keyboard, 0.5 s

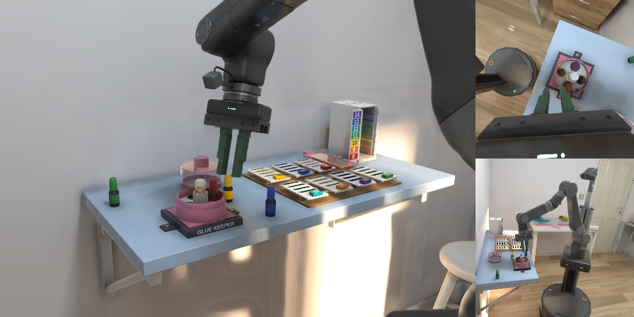R -12 234 753, -14 96 -24, -86 0 51, 20. Camera 333, 0 27 96, 100 -1 0

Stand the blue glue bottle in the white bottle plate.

> d6 f2 s2 i4 q20 l1
